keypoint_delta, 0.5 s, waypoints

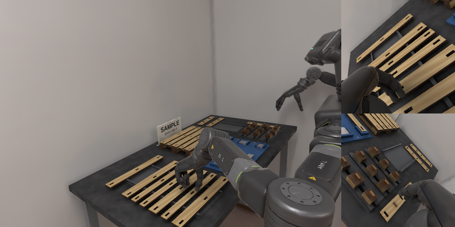R 648 373 1235, 0 100 0, -92 0 40, 96, tips 15 -12 123, 21 106 124, 4 106 125, -13 107 122, -28 104 102. L 34 455 683, 0 100 0, 76 0 -65, 29, tips 15 -25 124, 24 -68 125, 7 -69 126, -10 -41 66, -21 -39 59. Base. Camera 502, -2 27 96, 100 8 0

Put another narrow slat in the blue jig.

R500500500t500500500 L501526499506500496499501502t500500500i500501500m500500500r500500499l500500500 B500500500
